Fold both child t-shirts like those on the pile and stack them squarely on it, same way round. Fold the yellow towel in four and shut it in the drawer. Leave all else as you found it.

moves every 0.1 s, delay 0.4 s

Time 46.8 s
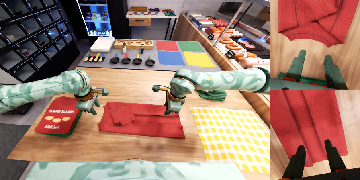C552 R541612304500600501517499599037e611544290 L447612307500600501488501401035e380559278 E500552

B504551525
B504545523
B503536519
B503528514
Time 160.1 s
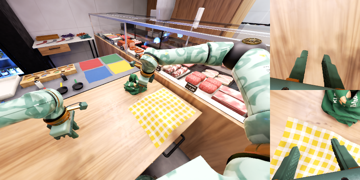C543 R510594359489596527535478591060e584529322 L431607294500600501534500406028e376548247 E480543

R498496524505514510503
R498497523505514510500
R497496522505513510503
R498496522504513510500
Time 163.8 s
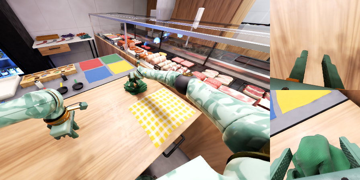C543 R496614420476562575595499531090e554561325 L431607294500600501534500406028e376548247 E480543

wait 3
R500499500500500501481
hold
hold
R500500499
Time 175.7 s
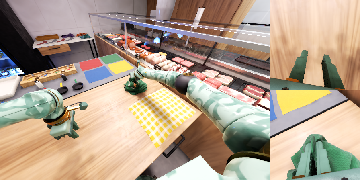C543 R496614420475561575595500531007e554561325 L431607294500600500534500406028e376548247 E480543

hold
R501500499
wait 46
R500491499 L498500498
R499481498501499500500 L497500497500500500505
R497471496501498500500 L495501495
R496466494501498500500e513480504 L493502494500500500504
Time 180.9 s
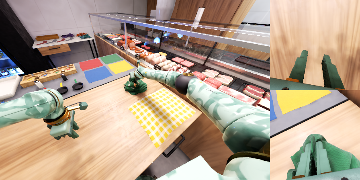C543 R496614420475561575595500531007e554561325 L431607294500600500534500406028e376548247 E480543

R494463492502498501500e514478503 L492502494
R494463491502498501500 L493502494
R493463490501498500500 L493502494
R491465488501498500500 L492502494500499501505
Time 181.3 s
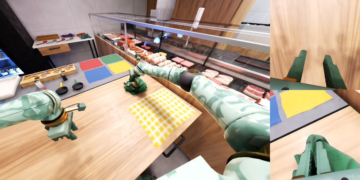C543 R495605419474560575594500533007e558557326 L429608293500600500534500406036e375548245 E480543

R491465487501497501500 L491502494
R490465486502496501500 L492502494500500500500
R487466484502496501500 L493502494
R485469482502495501500 L493502494500500500503
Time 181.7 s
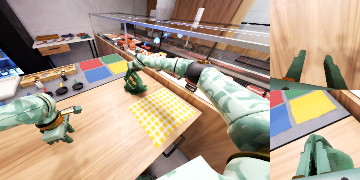C543 R492589415471558576593499536007e563548327 L425609291500600500534500406041e373549241 E480543

R483471481502495501500 L493502495
R482472480502495502500 L493502495
R481474478502496501500 L494502495
R480475478502496501500 L494502495500500500503
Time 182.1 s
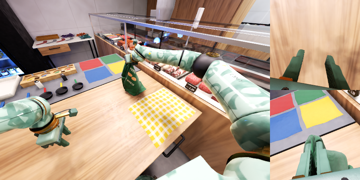C543 R487574408466556576591500541007e566541327 L422610288500600500535500406044e371549237 E480543

R479476477501496501500e495485499 L494501495
R480476477501496501500e494484499 L494501495
R480477476502496501500e494487499 L494502495
R480478476502496501500e493488499 L494502495
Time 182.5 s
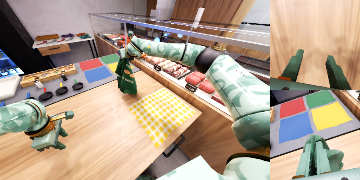C543 R479562399460553575588500547007e567536327 L419611286500600500535500406047e370549234 E480543

R479478476502495501500 L494502496
R479478475502495501500 L494502496500500500504
R480479474502495501500 L494502495
R480479474502495501500 L494502495500500500503
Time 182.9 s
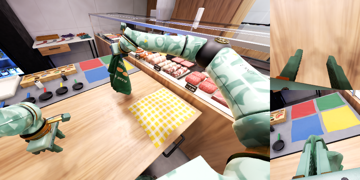C543 R469552389455550574585500552007e564530327 L416612284500600500535500406047e368550230 E480543

R480480473501495502500 L494503495
R480480472501495502500 L494503495
R481481472502495501500 L493503495
R480481472502494502500 L493503495500500500503
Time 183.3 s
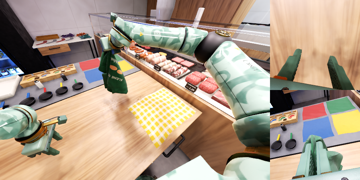C543 R460543378449547572581499559007e560524326 L413613282500600500535500406053e368550227 E480543

R480482472502494502500 L494503495
R481483471502494501500 L494503496
R482483470502494502500 L494503495
R481484469501494502500e488488495 L494503495500500500503
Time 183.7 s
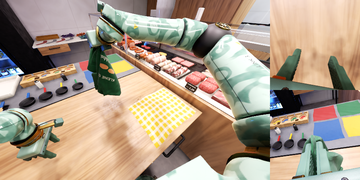C543 R451534366442544569576500565007e556520325 L410615280500600500535500406056e367550223 E480543

R481485469501495502500 L494504495
R482487469502495502500 L494504496
R486490475502495501500 L496503497
R491493482501496501500 L497502498
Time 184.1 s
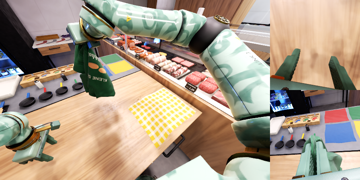C543 R443527353435541564570500571007e551516324 L407617278500600500535500406059e366550220 E480543

R496496490
hold
R500500500 L500499499
hold
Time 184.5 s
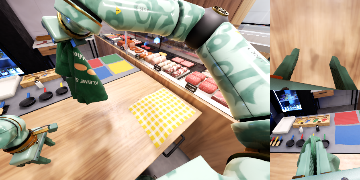C543 R436522341430538560565500576007e545512322 L405618277500600500535500406059e366551217 E480543

hold
hold
L501500500
hold
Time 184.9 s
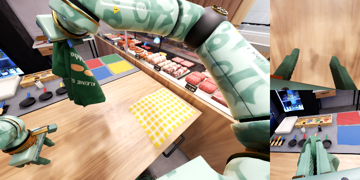C543 R435522339429538559564500577007e544511321 L405619277500600500535500406059e366551216 E480543

L501499500
hold
hold
hold
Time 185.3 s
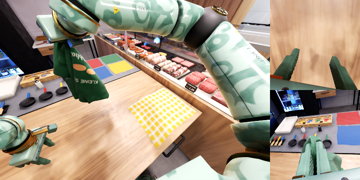C543 R435522339429538559564500577007e544512321 L405619277500600500535500406059e366551217 E480543

hold
R501497499 L500498499
R501493499e499497499 L500494499e501497498
R501488498501500500500e499495499 L500489500501500501500e502493498
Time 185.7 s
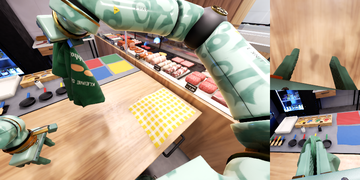C543 R435522340429538559564500577007e544512321 L405618277500600500535500406059e366551217 E480543

R500483498e499491498 L501485500e502488498
R500480498e499487497 L501481499e502484498
R501476499e499484496 L500476499e502481497
R501474499e499483496 L500474499e502481497
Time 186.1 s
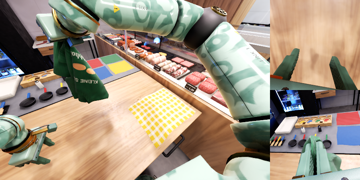C543 R435521340429538560564500577007e544513322 L405618277500600500535500406059e366552217 E480543

R501477499e499483496 L501477500e502481498
R500480500e500484497 L501480500e502482499
R500480500e500484497 L500480500e502482498
R501480500e500483497 L500480500e502481498
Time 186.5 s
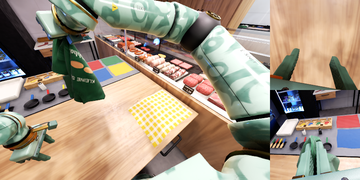C543 R434519342429537560564500577007e543515323 L404617280499600501535501406059e366553218 E480543

R501478499e500482497 L500479499e502480498
R501478499e500482497 L501479499e502480498
R500479500e500482497 L501479500e502480499
R500479500e500481497 L500479500e502480499
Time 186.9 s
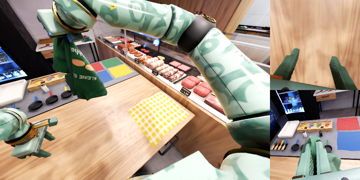C543 R433519345429537560564500577007e541517324 L403616282500600501535501406059e366554220 E480543

R500478500e500481497 L500478500e502480498
R500478500e500481497 L500478500e502479499
R501478499e500481497 L500479499e502479499
R501479499e500482498 L501480499e501480499
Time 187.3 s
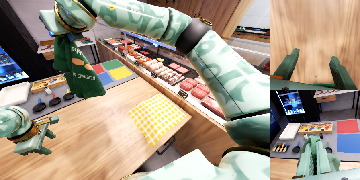C543 R432520347429537560564500577007e541518325 L402617285500600501535501406059e366554222 E480543

R500481500e499483498 L501480500e501482499
R500482500e499484498 L500481500e501483499
R500481500e499484498 L500481500e501483499
R500483500e499485499 L500483500e501484499
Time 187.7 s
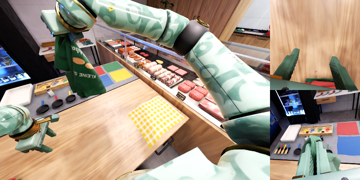C543 R431520349429537560564500577007e540519326 L401617287500600501535501406059e366555223 E480543

R501482499e499485499 L500483500e501483499
R501481499e499484499 L500481499e501482499
R500482500e499484499 L501482499e501483499
R500485500e499486500 L501485500e502484500
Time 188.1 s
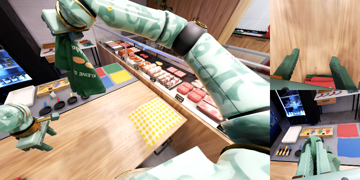C543 R431520351429537560564500577007e539520326 L401617288500600501535501406059e366555224 E480543

R500490500e500490500 L500489500e502488500
R501494500e499495500
R501498500e499500500
hold
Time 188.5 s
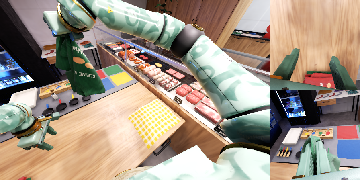C543 R430521352429537560564500577007e538521326 L400618289500600501535501406059e366556225 E480543

L500498500
hold
hold
hold
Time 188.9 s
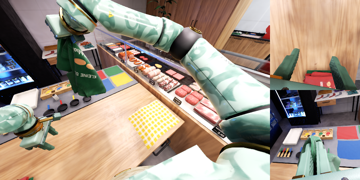C543 R430522352429537560564500577007e538522327 L400619289500600500535501406059e367556225 E480543

E512497
E539489
E570479
E592472
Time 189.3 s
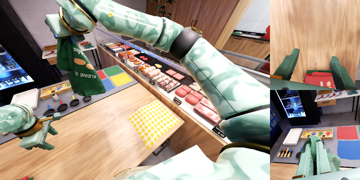C543 R430522352429537560564500577007e538522327 L400619289500600501535501406059e367556225 E480543

E593472
E573478
hold
hold
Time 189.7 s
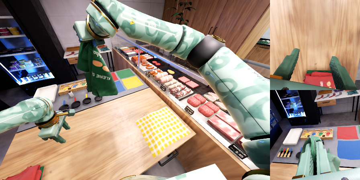C540 R454523363441537572577500563007e556523317 L413620306500600501516501401059e368557250 E491540

hold
hold
hold
hold
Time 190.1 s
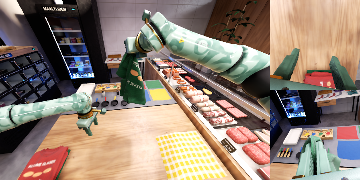C535 R495525369465537586593500538007e579525296 L440622328500600501487501401059e380559287 E508535

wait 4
L497496501503501499500
L493493503507503498500
L489489505511505496500
L486486507514506495500
L486484507516506495500
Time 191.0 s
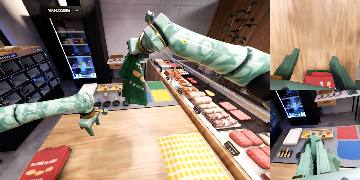C535 R497525369466537586593500537007e580525295 L441622328500600501485501401059e381559288 E509534

L487484507516506495500
L488484507516507495500
L489483507517507495500
L490483507516506495500
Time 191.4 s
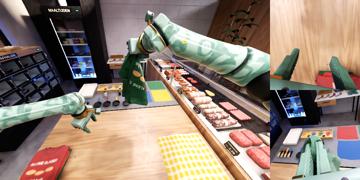C535 R497525369466537586593500537007e580525295 L435617331507598519479520404059e374556280 E509534

L491483506516506495500
L493483506516506495500
L495482505516507494500
L496482504515507492500
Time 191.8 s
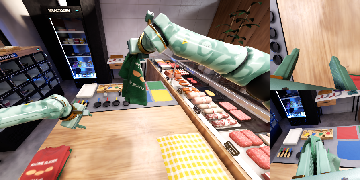C535 R497525369466537586593500537007e580525295 L430609334517589542472545415059e367550266 E509534

L496482504514507491500
L497482504513507491500
L498482503513507490500
L498483503513507490500
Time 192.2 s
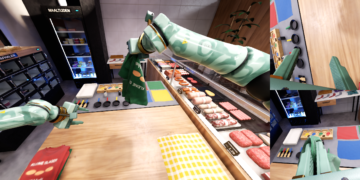C535 R497525369466537586593500537007e580525295 L427602337529575559468566432059e363544255 E509534

L497483503513507491500
L496484502512506492500
L498486502510505494500e505473509
L500488502509505494500e504480510
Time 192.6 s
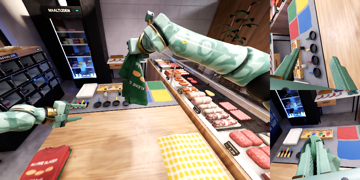C535 R497525369466537586593500537007e580525295 L426594338545557568472582450059e362538246 E509534

L501487501509505493500e503490507
L501484500511506492500
L501485499511507492500
L500488499509505493500
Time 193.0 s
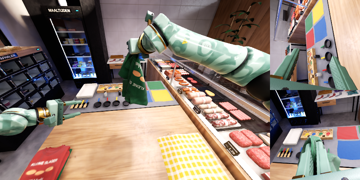C535 R497525369466537586593500537007e580525295 L425588340557540572477592467059e363529246 E509534

L500493500505503496500
hold
hold
hold
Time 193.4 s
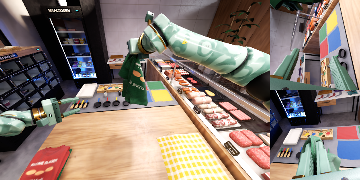C535 R497525369466537586593500537007e580525295 L425582340567522571486598484059e364527248 E509534

hold
hold
hold
hold
